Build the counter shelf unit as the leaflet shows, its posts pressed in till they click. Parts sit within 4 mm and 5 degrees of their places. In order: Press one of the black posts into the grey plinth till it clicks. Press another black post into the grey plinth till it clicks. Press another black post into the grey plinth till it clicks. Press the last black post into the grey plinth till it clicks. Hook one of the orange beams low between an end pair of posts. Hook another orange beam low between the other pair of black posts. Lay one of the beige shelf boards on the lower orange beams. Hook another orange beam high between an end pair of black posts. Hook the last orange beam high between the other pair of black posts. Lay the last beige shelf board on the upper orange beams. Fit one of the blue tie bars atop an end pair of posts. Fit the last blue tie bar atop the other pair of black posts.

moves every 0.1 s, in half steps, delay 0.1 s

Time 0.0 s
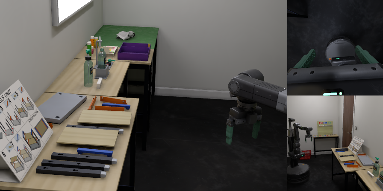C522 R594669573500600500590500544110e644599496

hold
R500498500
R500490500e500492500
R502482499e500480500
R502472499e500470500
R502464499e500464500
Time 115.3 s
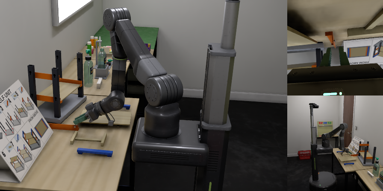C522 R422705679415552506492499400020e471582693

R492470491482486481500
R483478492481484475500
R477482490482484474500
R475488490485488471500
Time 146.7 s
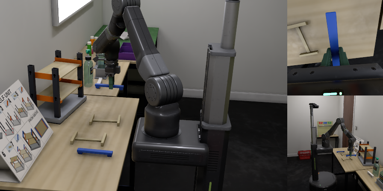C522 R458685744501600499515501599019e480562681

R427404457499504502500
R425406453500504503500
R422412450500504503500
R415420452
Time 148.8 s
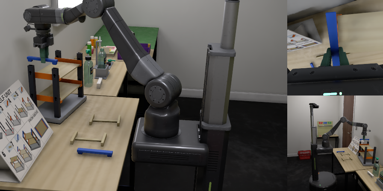C522 R383641705499600500526500597019e455561650

R502518497
R502518497
R502518497
R502520497
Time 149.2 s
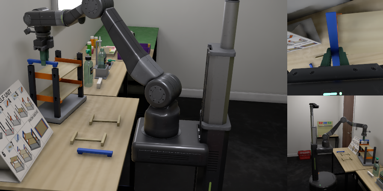C522 R383645705500600500526500597019e454562651

R501520498
R501518498
R502510497
hold
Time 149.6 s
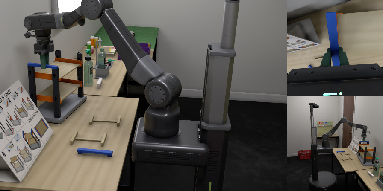C522 R383649705500600500526500597019e453563651

hold
R502502497
R504498498500500500517
hold
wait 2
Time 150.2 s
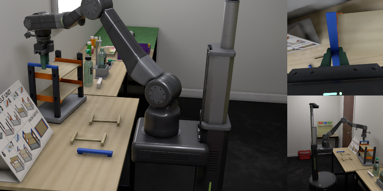C522 R383649705500600500526500597019e453563651

R501494498
R501476498
R502458497
R502446497
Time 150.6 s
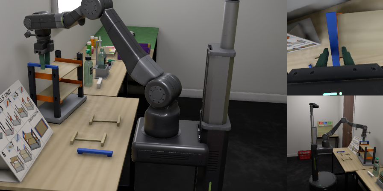C522 R383647705500600500526500597036e453562651

R503446492
R512460474501500498500
R524476450502498494500
R537500420500496490500
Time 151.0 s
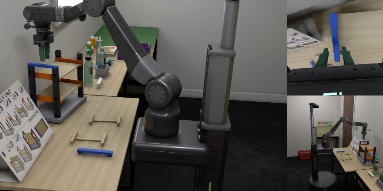C522 R384637703501600500526500597036e456559649

R549522401497496488500
R555544399495496484500
R561560405493496482500
R561574411493496482500
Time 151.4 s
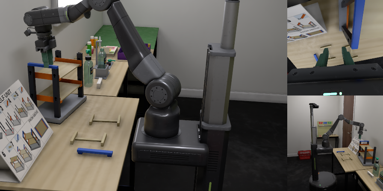C522 R393641684510600499523498597036e462551639

R563576415495496484500
R565576419495496484500
R567576420494496485500
R566578422494496485500
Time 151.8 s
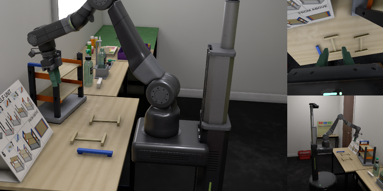C522 R406658666522597496520500598036e462550633

R567576423497496485500
R568576421497496485500
R570574423495496486500
R571574424495496486500
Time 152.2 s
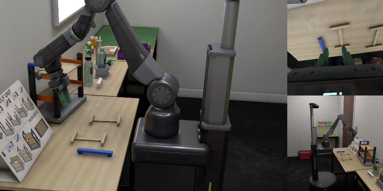C522 R421675649533594494517500599036e458551627

R572574427495496486500
R571574428498496486500
R569570434500496487500
R562560446500498490500
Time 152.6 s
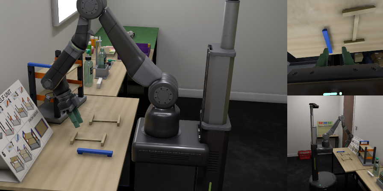C522 R434689635542590493515501599036e450557619

R551550461499498492500
R537538475
R525524484500500497500
R513510493
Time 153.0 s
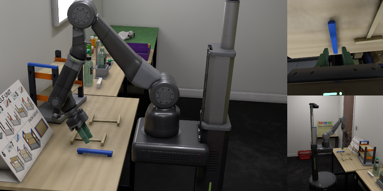C522 R447703624549587494512500599036e443564613

R504502498
hold
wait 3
R500500503
hold
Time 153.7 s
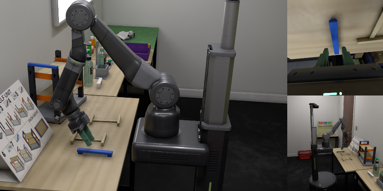C522 R448704623550587494512500599036e442565612

R502500501
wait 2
R511516499
R521532499
R527540498
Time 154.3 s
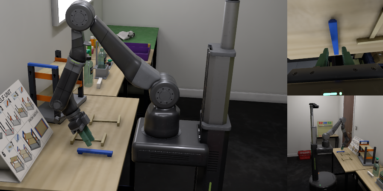C522 R448705624549587494512500599036e441566612

R527540498501498498500
R524536498
R518528499500500500500
R510516500
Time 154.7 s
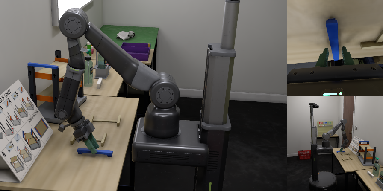C522 R454714623550586495512499599036e436573611

hold
hold
R503498500500500500464
hold
hold
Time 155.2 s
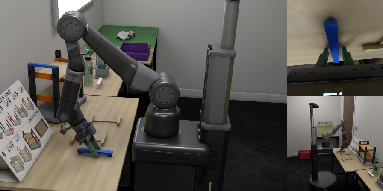C522 R455717623550586494512500599036e434575611

hold
hold
hold
R500494500
R500472500
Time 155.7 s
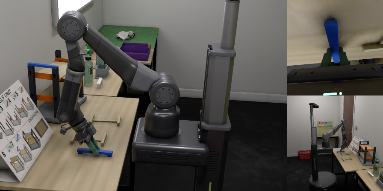C522 R455716623550586494512500599019e434575611

R502448501
R503436500
R503440500
R502462501500500500500
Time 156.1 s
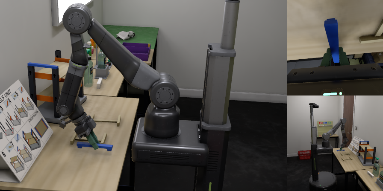C522 R455707623550586494512500599019e441567611

hold
hold
hold
R497486508502514501500
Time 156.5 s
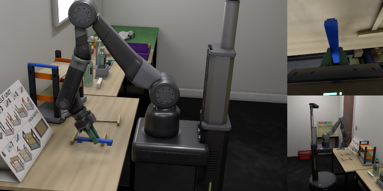C522 R455703623550586494512500599019e445563612

R491472521504530501500
R481456541507546501500
R472446559508560499500
R463442577509568502500
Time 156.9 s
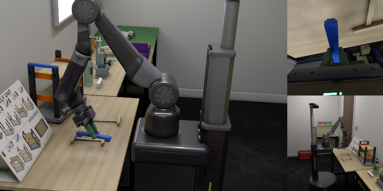C522 R452697628548587487532497595019e449559618

R458444591510570503500
R457444601512568501500
R457446605510568500500
R457446608510568503500
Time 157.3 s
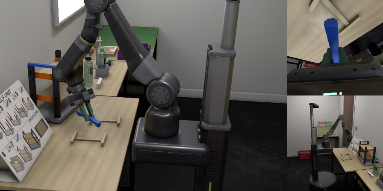C522 R443685647536589471574491566019e459552635

R458446609509566505500
R458446609509564505500
R460446611508562503500
R462448612508562503500
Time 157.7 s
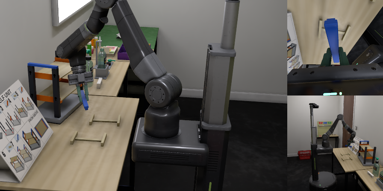C522 R434674670517592464597490522019e467550648

R463448613506562505500
R463448613508562506500
R462446615506562505500
R462446615505560506500
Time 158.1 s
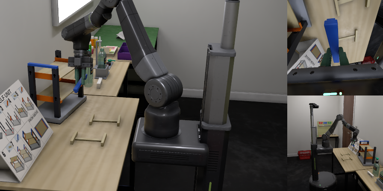C522 R425663695497593465597493475019e473551657

R462446615505560509500
R461448616505562509500
R458448617504562508500
R455452617503562510500
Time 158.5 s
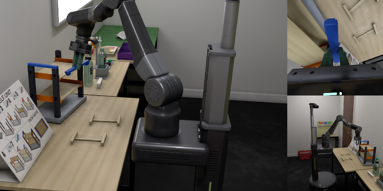C522 R417651721478594473576499435019e475555666

R454454619504562511500
R454456619503564512500
R453460620502564514500
R455470617501566516500
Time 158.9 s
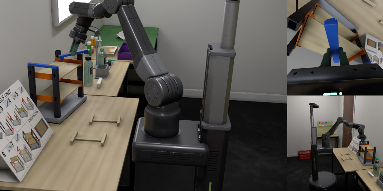C522 R407641747463592489538504408019e473562675

R460480608499566514500
R468496587496558512500
R475510564495546509500
R484514541497532508500
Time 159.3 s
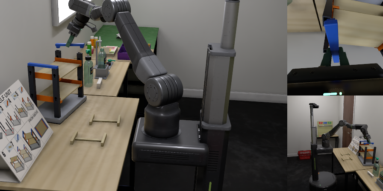C522 R398637770453588507492503400019e469573684

R492510524496522505500
R498504509
hold
R502498497502500501500
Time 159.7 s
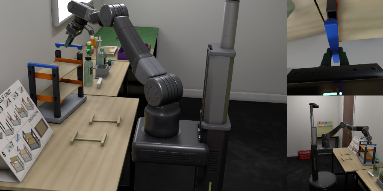C522 R396640777452587512474500403019e467578688

R502498497
hold
hold
hold
R502496497
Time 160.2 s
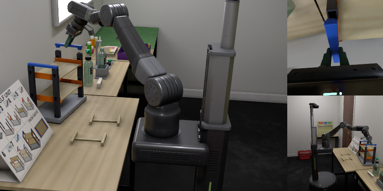C522 R395640777451586513474500403019e468578687

R502496494
hold
hold
hold
R502508497
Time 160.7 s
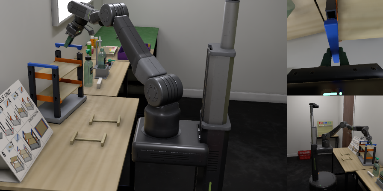C522 R395640777451586513474500403019e468577687

R501518498
R501524498
R502524497
R502524497
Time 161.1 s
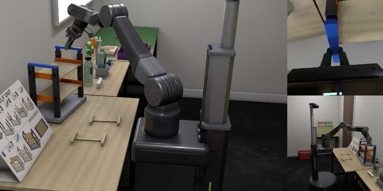C522 R395644777451586513474500403019e467578687

R502524497
R501516498
hold
hold
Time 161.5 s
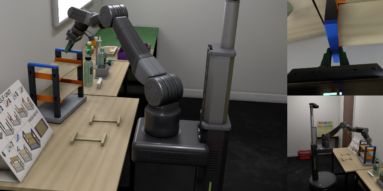C522 R395648777451586513474500403019e467579688

R502502497
R502498497498502499517
hold
R501498498500500500500
hold
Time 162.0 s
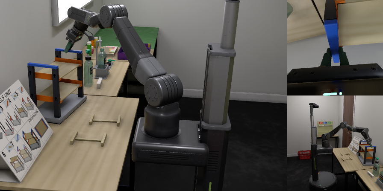C522 R395647777451586513474499404019e467579688

hold
R502496497
R502492497
R502472497
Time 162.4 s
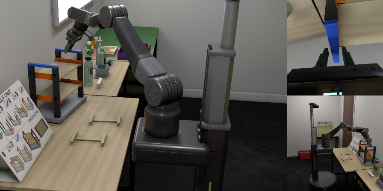C522 R395647777451586513474499404036e467579688

R502450497500500500540
R506432492500500500540
R510422487500500500540
R519412479500500500540
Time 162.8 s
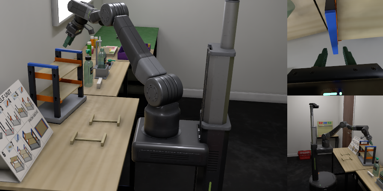C522 R396637776451587513474499404053e468577687

R525412471500500500527
R526424470
R520442477
R513468487
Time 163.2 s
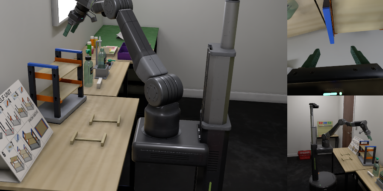C522 R400620771451587513474499404090e472568681

hold
hold
hold
hold
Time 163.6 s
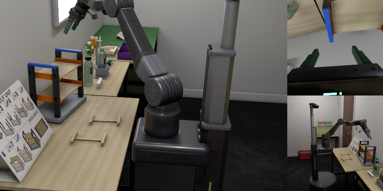C522 R401617770452587513474499404090e473566680

hold
hold
hold
hold
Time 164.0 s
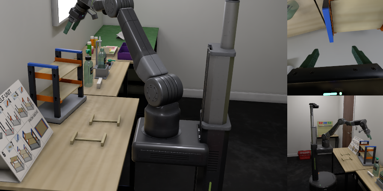C522 R401617770452587513474499404090e473566680

hold
hold
hold
hold
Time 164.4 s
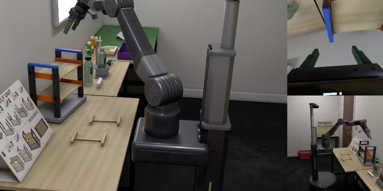C522 R401617770452587513474499404090e473566680

done
